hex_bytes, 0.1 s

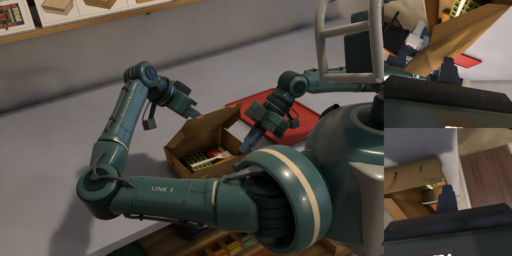R 139 713 992, -59 71 -39, 56 0 -83, 0. L 20 631 1014, 65 70 30, -54 15 83, 0. Base. Camera 789, 0 55 84, 100 0 0

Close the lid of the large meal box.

8168177EE800800800FFA8447B284D7B37F5837FFF800800800
